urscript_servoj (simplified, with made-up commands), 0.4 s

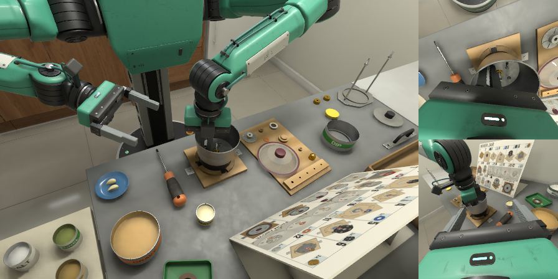R joints 127 72 -136 139 2 -13 -89, 507 -168 183, 63 73 -26, 76 -65 0, 110. L joints 108 14 -110 98 106 -73 51, 537 -20 64, -1 0 -100, 45 89 -1, 8. Torso joints 542. Base. Camera 906 -230 550, -58 35 -74, 46 89 6
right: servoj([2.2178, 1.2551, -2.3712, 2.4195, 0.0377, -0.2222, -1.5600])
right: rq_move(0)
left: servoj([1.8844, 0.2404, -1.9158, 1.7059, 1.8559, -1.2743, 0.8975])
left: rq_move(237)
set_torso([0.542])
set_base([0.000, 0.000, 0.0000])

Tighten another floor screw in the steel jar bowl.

right: servoj([2.2160, 1.2546, -2.3701, 2.4187, 0.0373, -0.2222, -1.5596])
left: servoj([1.8319, 0.2582, -1.8522, 1.7077, 1.8001, -1.3309, -0.0047])
left: rq_move(255)
set_base([0.000, 0.000, 0.0001])
